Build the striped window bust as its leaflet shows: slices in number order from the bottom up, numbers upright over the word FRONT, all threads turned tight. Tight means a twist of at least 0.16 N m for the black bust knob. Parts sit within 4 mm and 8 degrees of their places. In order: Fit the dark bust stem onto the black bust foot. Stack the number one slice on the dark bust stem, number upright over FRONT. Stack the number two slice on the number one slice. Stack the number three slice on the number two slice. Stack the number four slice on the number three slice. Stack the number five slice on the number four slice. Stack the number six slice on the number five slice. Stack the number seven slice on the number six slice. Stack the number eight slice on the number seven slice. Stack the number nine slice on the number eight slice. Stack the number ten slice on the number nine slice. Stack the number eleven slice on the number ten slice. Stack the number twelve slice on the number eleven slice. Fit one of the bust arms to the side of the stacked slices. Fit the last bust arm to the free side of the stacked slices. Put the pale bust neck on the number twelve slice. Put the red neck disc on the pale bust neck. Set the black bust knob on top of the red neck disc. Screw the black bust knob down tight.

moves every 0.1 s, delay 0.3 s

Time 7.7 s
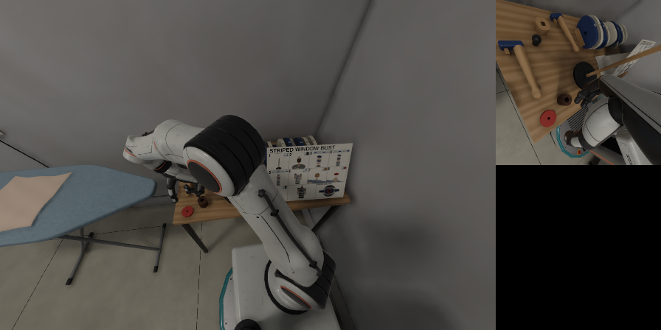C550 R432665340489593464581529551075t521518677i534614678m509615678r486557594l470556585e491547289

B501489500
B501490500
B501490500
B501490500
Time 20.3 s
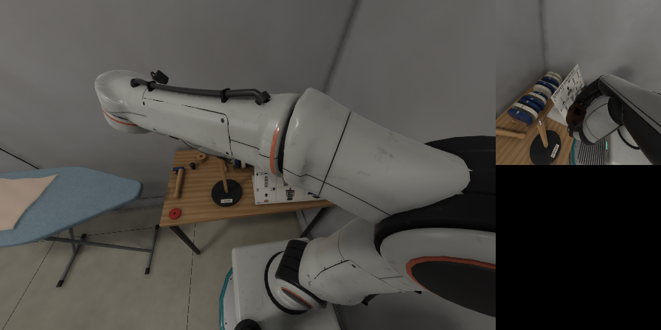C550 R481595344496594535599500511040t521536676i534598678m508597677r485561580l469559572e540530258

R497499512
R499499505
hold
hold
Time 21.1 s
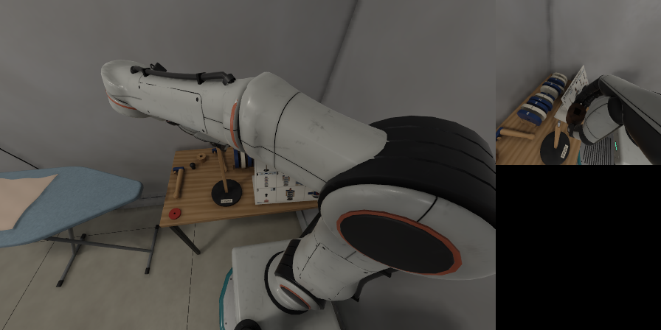C550 R477595355496593535599500511040t521536676i534598678m508597677r485561580l469559572e531530264

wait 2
R500499503
R497500507
R493501513
R491502518499500500500
R492505518499501501500
R494509513
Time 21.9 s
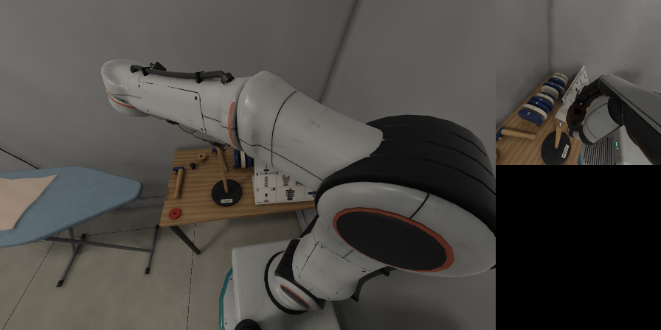C550 R476595357496593535599500511040t521536676i534598678m508597677r485561580l469559572e530530264

R499513506502500502500
R503517499504500504500
R506517495505500507500
R506515494506499508500
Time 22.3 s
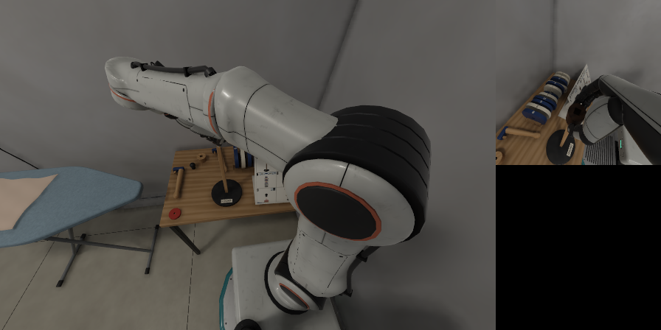C550 R472598364496594534599501510040t521536676i534598678m508597677r485561580l469559572e524531269

R504510496
R502506498501500502500
R499503502
R497502503t501520495
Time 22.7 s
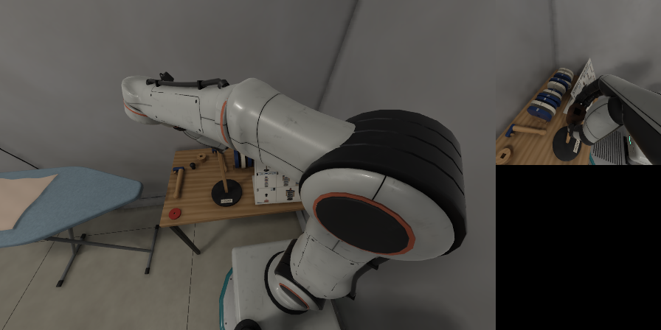C550 R473605363488591541599508511040t521536676i534598678m508597677r485561580l469559572e529531266

R497502503498500497500
R499501502496500495500
R499502502495500494500
R500502502495500494500
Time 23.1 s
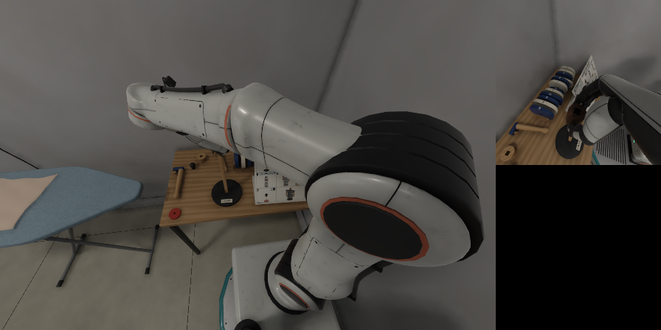C550 R472607364487590541599510511040t521536676i534598678m508597677r485561580l469559572e528531266

R500501501497500496500
hold
hold
hold
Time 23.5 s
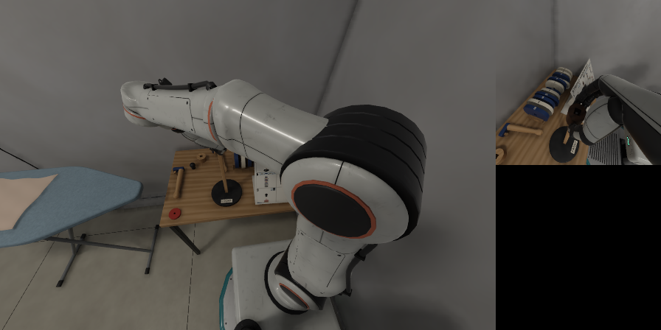C550 R472609364494594535599502510040t520536676i534598678m508597677r485561580l469559572e523532270

hold
R502506500
R502515500
R501528500
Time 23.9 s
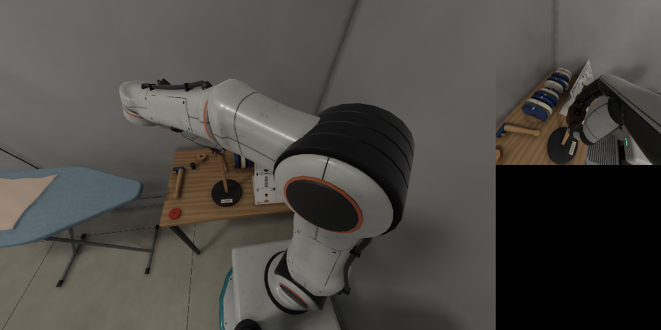C550 R472609364496594534599501510040t520536676i534598678m508597677r485561580l469559572e522532271

R501539500
R501547500
R501550500t503519495
R501550500
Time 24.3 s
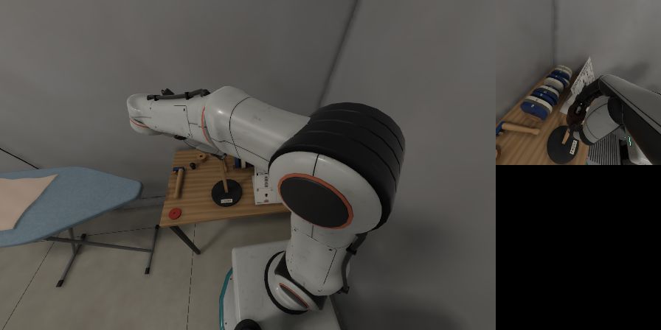C550 R472618364496594534599501510040t520536676i534598678m508597677r485561580l469559572e521532272

R501550499
R501549500
R501550500t503520495
R501549500
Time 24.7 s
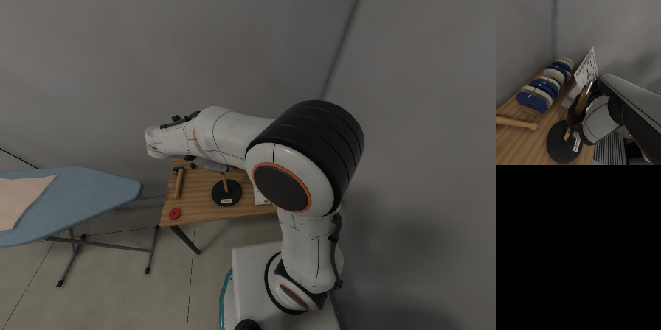C550 R472640364496594535599500510040t521536676i534598678m508597677r485561580l469559572e515534276

R501549500
R501550500
R501550500
R501546500
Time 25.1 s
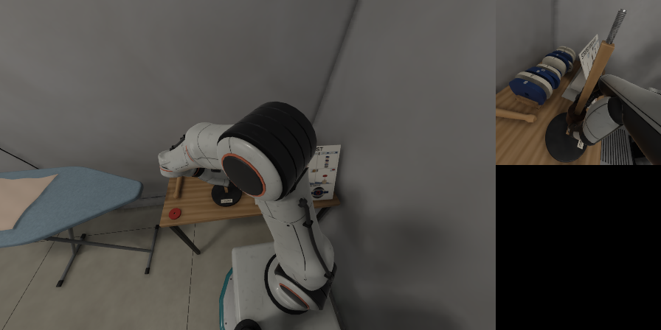C550 R472662364496594535599500510040t521536676i534598678m508597677r485561580l469559572e506538283

R501541500
R501530500
R501519500
R501510500
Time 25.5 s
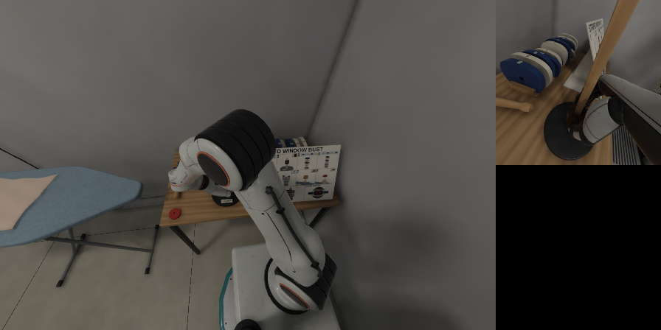C550 R472684364497594535599500510040t521536676i534598678m508597677r485561580l469559572e495546291

R501505500
hold
Rt503521495i498488498m501492498
hold
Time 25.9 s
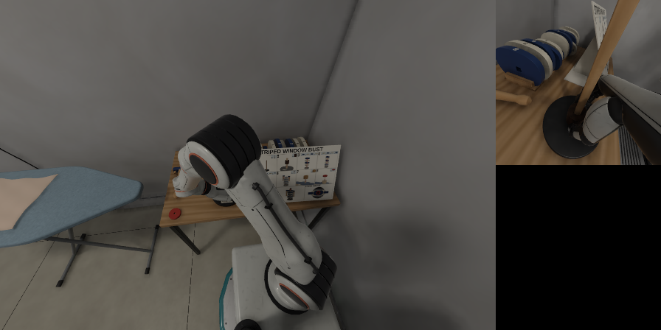C550 R472692364496594535599500510040t521536676i534598678m508597677r485561580l469559572e490550295

hold
Rt501511498i499494499m500496499
Rt499500500i500500499m499500500
Rt500499500i500501500m500501500
Rt500499500i500502500m500502500
Rt500498500i500502500m500502500
Rt500498500i500503500m500503500
Rt500491500i500508500m500509500r500499502l501498504
Rt500489500i500509500m500514500r500497509l500498504
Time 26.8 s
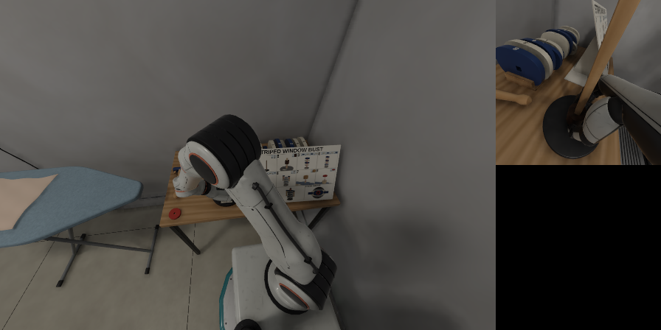C550 R472692364496594534599501510044t521534676i534600678m509599677r485561580l469559572e490550295

Ri500507500m500514501r500499507l501497508
Rm500510501r500499504l501499505
Rr500500503l501500504
Rr500500503l501500502
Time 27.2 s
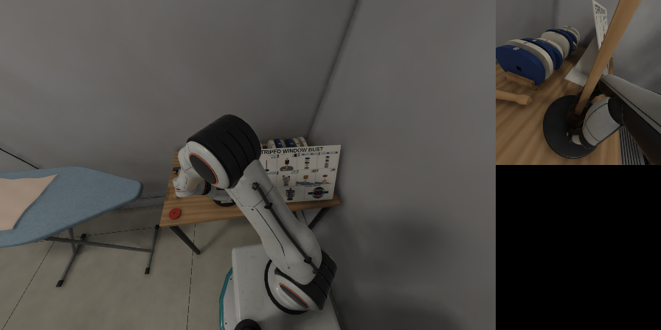C550 R472692364496594534599500510064t521525676i534609678m509610677r486558586l469557576e490550295

R501498499m500501501r500500503l500500502
R501495498m500500501r500500503l500500502
R501487497m500497500l500500502
R501479495m500495500r500499502
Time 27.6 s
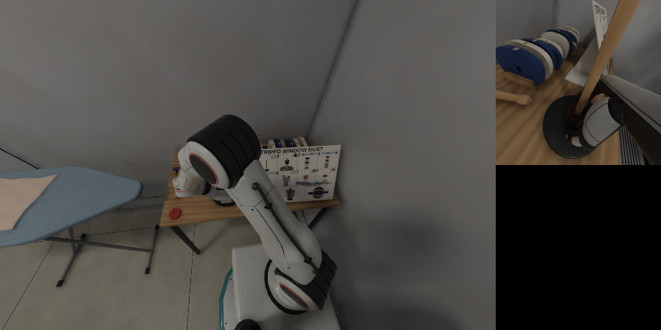C550 R472692364496594534599500510070t521522676i534611678m509616678r486558590l470556582e490550295

R501469493r500499502l501499501
R502461492
R502461493
R502470494
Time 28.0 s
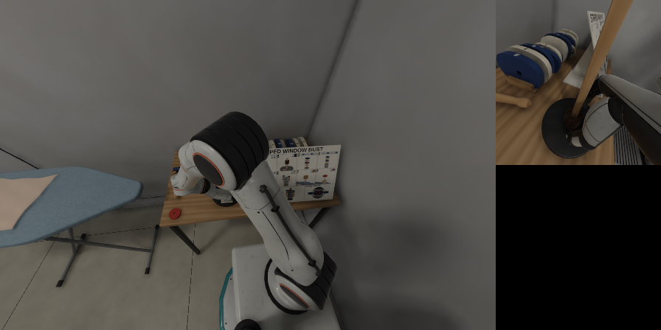C550 R472685362496594534599501511068t521522676i534611678m509613678r486558593l469556584e493547292

R501481496
R501491498
R501497500
hold
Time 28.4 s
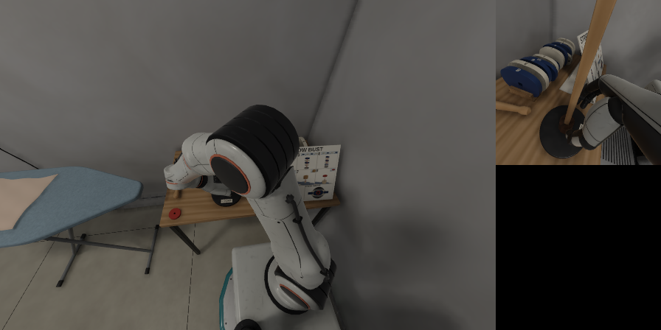C550 R472671360495594534599501511068t521522676i534611678m509612678r486557594l470555584e502540285

R501499500
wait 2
Rt500497501i500505500
Rt500480501i500524496m500513498r500500508l501500502
Rt500454494i498543489m499538492r498515539l501499521
Rt501438479i497558476m498558480r494564563l495529557
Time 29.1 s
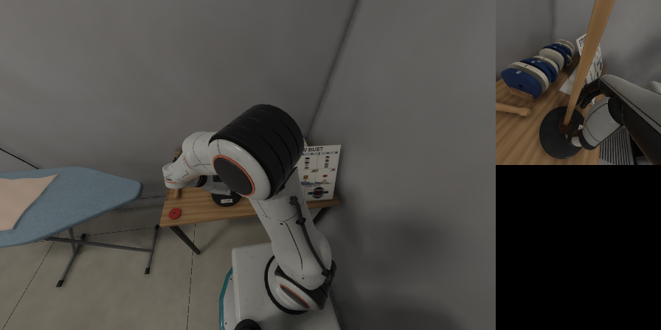C550 R472669360496594534599501510068t521522676i534611678m509612678r486557594l470555584e503540284

Rt500451476i497548474m497551477r496615541l488590553
Rt498473480r499609505l485617510
Rt500491490i499510491m499513490l487588473
Rt501496495m500508494r501520489l499532476
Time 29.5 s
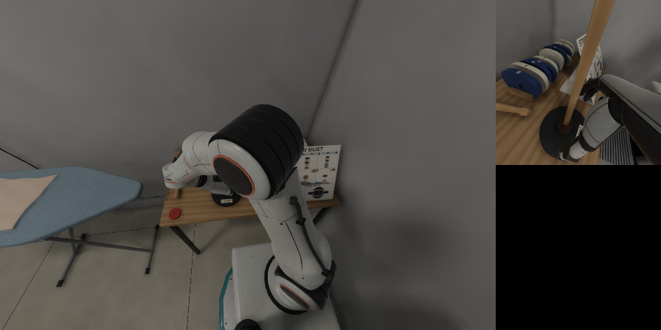C550 R472669360496594534599501510136t521476671i532656666m508650670r484576639l470556614e503540284

Rl502508491
R497499496t500505503i500495506m500497505r500496505l504498502
R491498489499499501500t500505503i500491511m500495505r500496505
R480497478497497501500t500505504i500496505m500494506r500495505l501498502
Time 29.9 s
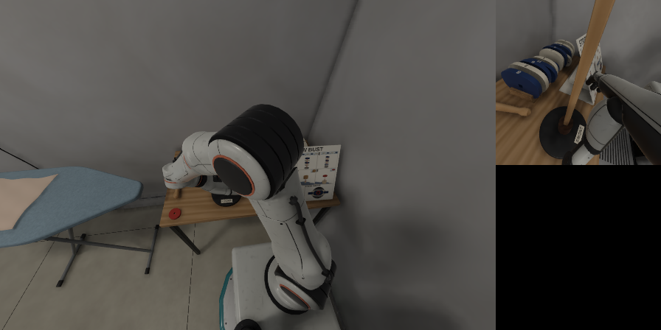C550 R472669360496594534599500511136t521448650i530684647m506682650r482684644l454674623e503540284

R467496466496495501500t500506503i500495505m500495505r500495505
R456495460495491501500t500505504r500495505
R451495460493488502500t500501501i500499501m500499500
R449494470491483502500t500503502i500497502m500498501
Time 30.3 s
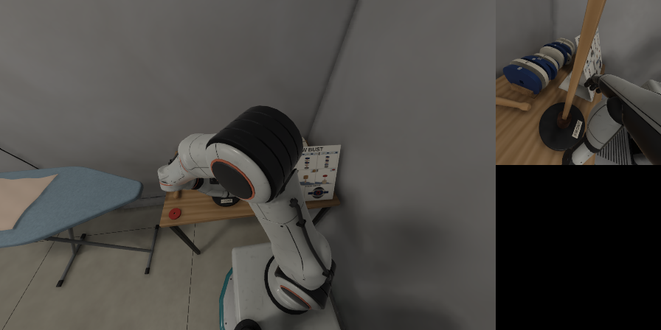C550 R468669355495594532599501512136t521453653i530677656m506679655r482681649l459670628e502539282

R448494485490479501500t500500502i500499501m500499501
R453494503490476501500
R460493520490474501500
R469492536492474501500
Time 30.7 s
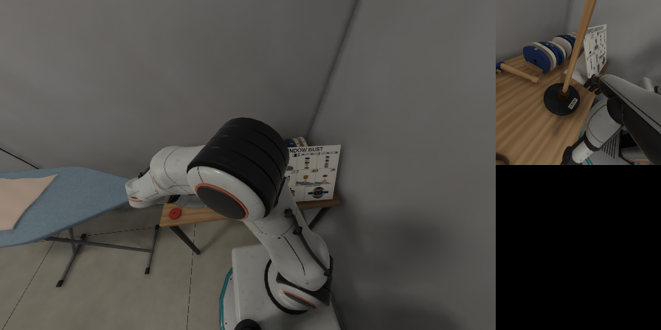C550 R446667339489597523595504530136t521457656i530675657m506676658r482676654l459669629e497540277

R477490549494474500500
R488488558495474499500
R499485564496475499500
R510484566498477499500
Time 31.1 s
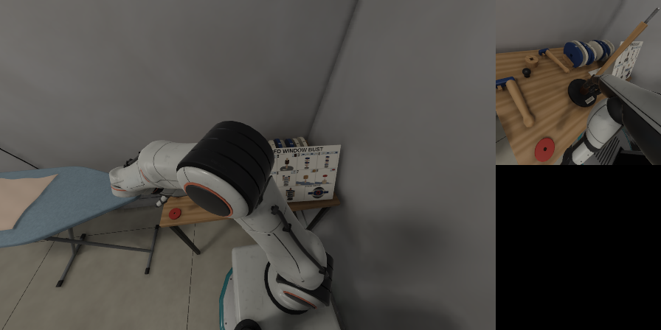C550 R428665345485599504579510561136t521457658i530674658m506675659r482676654l459669629e494543280

R520484566499479499500
R529483564500481499500
R536484560501484498500
R542485555501485498500
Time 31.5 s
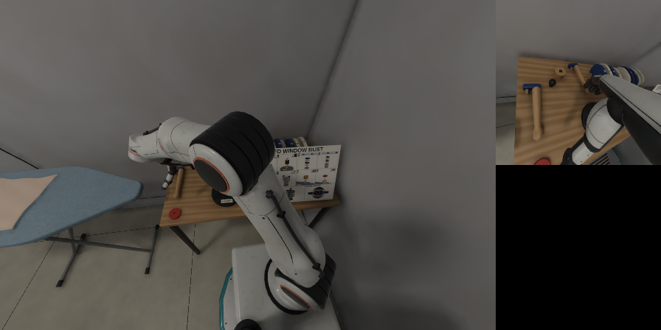C550 R426660370489599490551515585136t521457658i530674658m506675659r482676654l459669629e495545290

R547486550501486498500
R553487546501486498500
R558490541501487498500
R561494535501488498500
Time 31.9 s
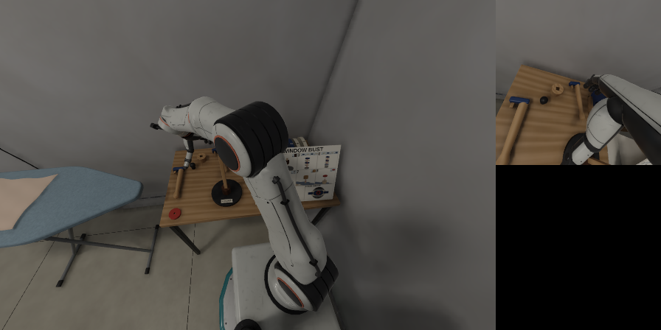C550 R440653395495599485526516595136t521457658i530674658m506675659r482676654l459669629e502546298

R564498530502488498500
R566504525502489497500
R567510520501490496500
R566515515501490494500
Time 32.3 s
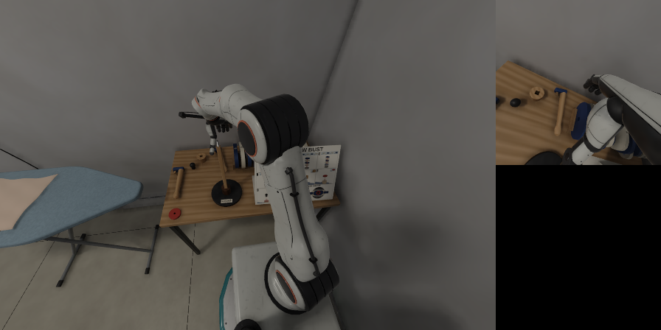C550 R464650412501599483506517598136t521457658i530674658m506675659r482676654l459669629e511545304

R565519511502490493500
R562521508502491493500
R556519506501492493500
R542514505501494495500
